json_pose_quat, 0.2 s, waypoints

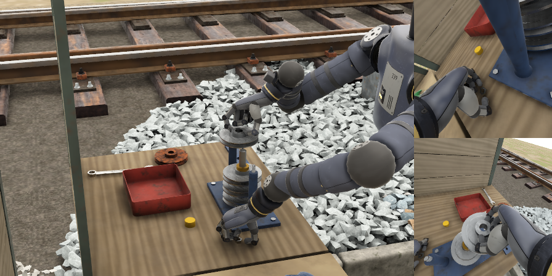R 518 -50 207, 25 36 -90, 82 -57 0, 20, tips 16 24 107, 17 74 109, 6 45 63, -10 43 56, -22 41 51. L 546 173 -4, 0 0 -100, -93 37 0, 19, tips 17 -22 106, 17 -68 107, 6 -43 73, -10 -40 65, -21 -39 59. Base. Camera 715 1505 929, -6 -90 -42, -100 7 -1
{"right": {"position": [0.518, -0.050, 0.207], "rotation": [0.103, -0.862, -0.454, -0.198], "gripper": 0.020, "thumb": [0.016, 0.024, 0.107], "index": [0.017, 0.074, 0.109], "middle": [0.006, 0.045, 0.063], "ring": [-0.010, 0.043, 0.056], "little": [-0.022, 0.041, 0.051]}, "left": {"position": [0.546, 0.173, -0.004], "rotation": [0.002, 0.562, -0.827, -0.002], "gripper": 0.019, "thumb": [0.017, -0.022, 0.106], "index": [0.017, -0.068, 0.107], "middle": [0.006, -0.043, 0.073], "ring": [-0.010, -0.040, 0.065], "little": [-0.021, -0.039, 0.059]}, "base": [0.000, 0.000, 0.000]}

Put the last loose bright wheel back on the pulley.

{"right": {"position": [0.512, -0.010, 0.204], "rotation": [0.104, -0.864, -0.451, -0.199], "gripper": 0.006, "thumb": [0.021, 0.055, 0.089], "index": [0.024, 0.040, 0.087], "little": [-0.021, 0.041, 0.051]}, "left": {"position": [0.546, 0.174, -0.003], "rotation": [0.001, 0.563, -0.826, -0.001], "gripper": 0.018, "thumb": [0.017, -0.024, 0.107], "index": [0.017, -0.070, 0.108], "ring": [-0.010, -0.040, 0.066], "little": [-0.021, -0.039, 0.058]}, "base": [0.000, 0.000, 0.001]}
